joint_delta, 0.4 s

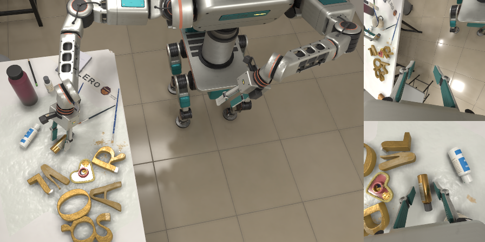R joints 68 97 -56 87 100 -76 -114, 514 -814 785, 26 -29 -92, -75 -66 0, 60. L joints 131 2 -90 76 -82 85 -132, 555 -162 982, -10 -45 -89, -1 89 -45, 60. Torso joints 141. Camera 1205 -577 2194, -44 17 -88, 21 97 8

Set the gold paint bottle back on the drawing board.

R532556550573566391551500 L505499490499514492498500
